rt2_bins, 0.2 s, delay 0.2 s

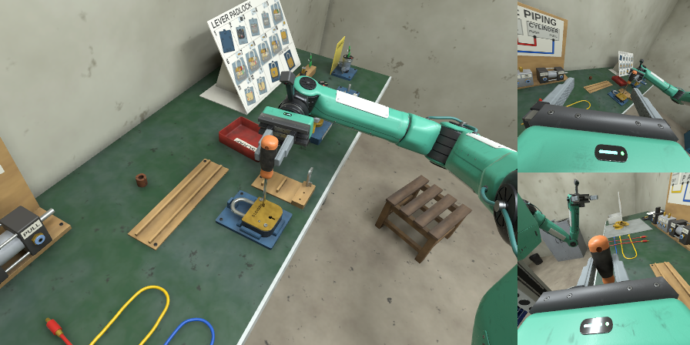R 470 -413 206, 19 98 -12, 98 -19 -6, 32. L 506 68 316, 42 -90 -7, -89 -43 15, 110. Base. Camera 410 115 675, 10 -71 -70, -97 -21 7

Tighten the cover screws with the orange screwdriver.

0 132 119 126 129 126 143 255 128 128 128 128 128 128 0 128 128 128
